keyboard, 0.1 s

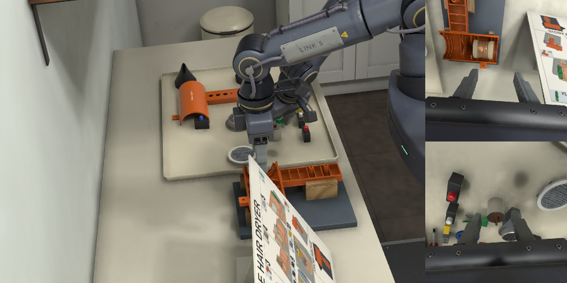R 72 999 1454, -23 91 35, -83 0 -56, 50. L 19 843 1118, 0 100 0, 7 0 -100, 60. Base. Camera 1810, -5 58 81, 100 9 0

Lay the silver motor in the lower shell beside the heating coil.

R> f7 s1
